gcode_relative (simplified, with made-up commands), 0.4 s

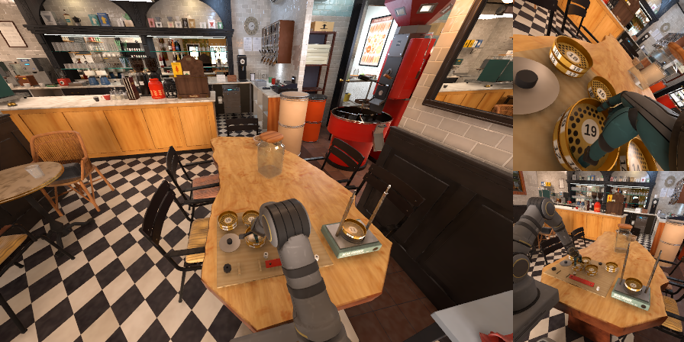R 558 41 50, 0 0 -100, 100 -9 0, 51, tips 5 -6 104, 16 80 106, 5 37 63. Base. Camera 27 141 788, 81 -17 -56, -20 -98 0

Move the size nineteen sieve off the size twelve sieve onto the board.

G91 G1 X0.3 Y-1.2 Z16.7 A0.0 B0.0 C0.0 S78.2
